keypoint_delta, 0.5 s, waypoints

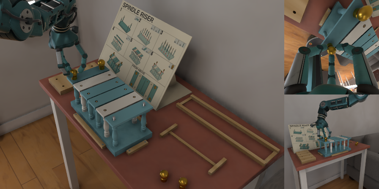R -232 597 885, 21 96 -20, 67 -29 -68, 30, tips 0 -23 152, 20 12 152, -20 11 152. Base. Camera 763, 1 62 78, 100 -1 0

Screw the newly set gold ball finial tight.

R492500463501502520531500623t500499500i501500500m499501501 B500500500
